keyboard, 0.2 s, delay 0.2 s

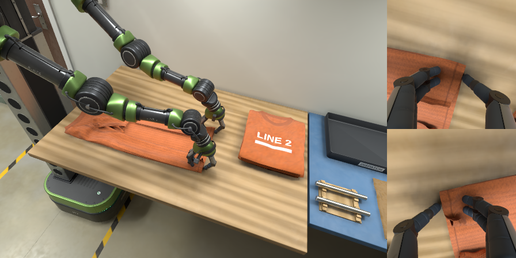R 74 823 584, -8 100 2, -93 -8 35, 40, tips 0 -29 146, 12 28 147, -12 29 147. L 128 824 790, -7 100 3, 98 8 -18, 40, tips 0 29 145, 12 -29 146, -12 -28 147. Base. Camera 843, 4 72 69, 100 -6 0

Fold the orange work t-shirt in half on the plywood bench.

R> a1 x25 thumb 0 10 -4 index 0 -8 -2 middle 0 -9 -3 L> a1 x32 thumb 0 -13 -5 index 0 10 -3 middle 0 11 -2
